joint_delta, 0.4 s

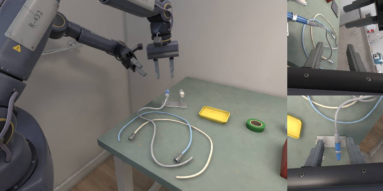R joints -30 53 -37 63 4 68 -36, 616 -145 185, 10 -8 -99, -65 75 -12, 42. L joints 6 70 9 49 46 80 124, 621 0 167, -14 -96 -25, -54 -13 83, 44. Torso joints 509. Camera 129 -577 430, 58 67 -46, 75 -66 -2

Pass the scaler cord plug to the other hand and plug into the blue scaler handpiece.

done
